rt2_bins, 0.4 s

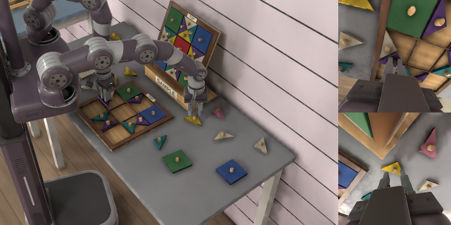R 600 -167 56, 1 0 -100, 95 -32 1, 32. L 263 50 54, -1 1 -100, 43 -90 -1, 13. Base. Camera 29 -1441 1389, 24 68 -69, 95 -33 1

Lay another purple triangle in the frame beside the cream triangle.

0 129 129 113 128 128 128 169 129 128 119 128 128 128 255 128 128 128
